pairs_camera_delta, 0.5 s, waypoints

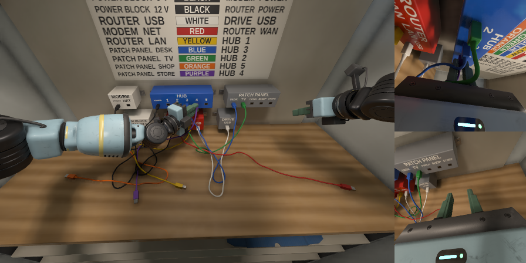R 350 -64 467, -8 -1 100, 100 -5 8, 34. L -9 -94 570, 61 -52 60, -2 -77 -64, 12. Base. Head 0 40. Camera 476, 0 -77 -64

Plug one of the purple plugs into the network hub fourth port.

R: position x=+0 y=+0 z=+1 rotation rx=-0.1 ry=+0.0 rz=+0.0 | L: position x=+0 y=+0 z=+4 rotation rx=+0.1 ry=+0.0 rz=+0.1 grip=-12 | base forward=+0 left=+0 turn_left=+0.0
